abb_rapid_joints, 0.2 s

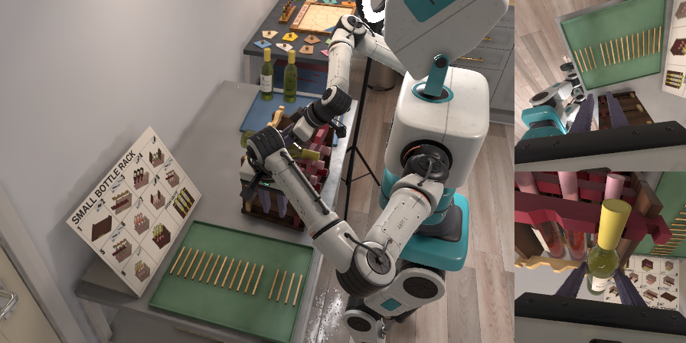R joints 113 -4 -96 101 -108 90 -73, 458 87 256, 64 -2 -77, 3 100 0, 62. L joints 95 79 -69 109 113 -106 -55, 365 347 277, 0 -26 -97, 100 -3 0, 30. Torso joints 364. Base. Camera 132 1050 1060, 28 -69 -67, -93 -36 -1
T_ROB_R: MoveAbsJ [112.6,-3.7,-95.9,101.5,-107.6,90.0,-72.7], vmax, fine, tool0;
T_ROB_R: g_MoveTo 62.0;
T_ROB_L: MoveAbsJ [94.9,79.3,-69.1,109.3,113.1,-105.6,-54.9], vmax, fine, tool0;
T_ROB_L: g_MoveTo 29.6;
Set_torso [364.1];
Set_base [0.0,0.0,0.0];

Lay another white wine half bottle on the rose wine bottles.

T_ROB_R: MoveAbsJ [113.3,-3.3,-95.2,100.9,-106.9,90.2,-73.8], vmax, fine, tool0;
